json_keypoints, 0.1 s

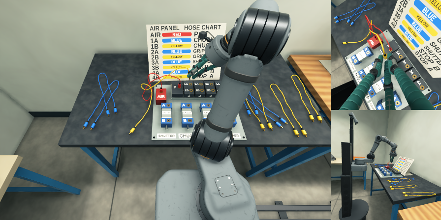R 566 46 183, 19 49 -85, 96 7 25, 16. Base. Head 0 55. Camera 12 168 689, 57 0 -82, 0 -100 0
{"arm": {"points": [543.1, -12.8, 285.3, 548.2, 44.4, 178.4, 583.3, 47.0, 187.6]}, "base": [0.0, 0.0, 0.000], "head": [-0.002, 0.960]}

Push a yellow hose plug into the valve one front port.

{"arm": {"points": [557.5, -49.0, 237.5, 568.3, 23.3, 141.8, 587.0, 26.1, 148.2]}}
